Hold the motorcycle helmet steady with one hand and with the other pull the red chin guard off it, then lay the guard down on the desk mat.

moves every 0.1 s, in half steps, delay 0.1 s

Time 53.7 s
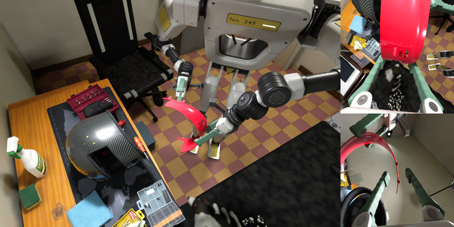C553 R513668397486455412507411545050e489692533 L537684360452587506550522584072e646593362

L499498502
hold
hold
L501500498
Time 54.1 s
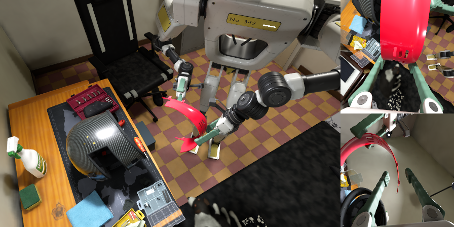C553 R513668397486455412507411545050e489692533 L537684360452587506550522584072e646593362

R498502499 L500500497
hold
hold
hold
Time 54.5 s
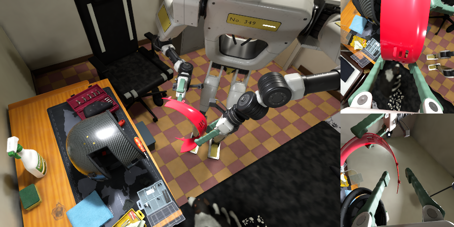C553 R513668397486455412507411545050e489692533 L537684360452587506550522584072e645593362

hold
hold
hold
hold
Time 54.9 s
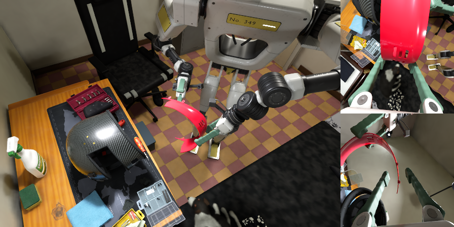C553 R513668397486455412507411545050e489692533 L537684360452587506550522584072e645593362

hold
hold
hold
R493494484502502501495
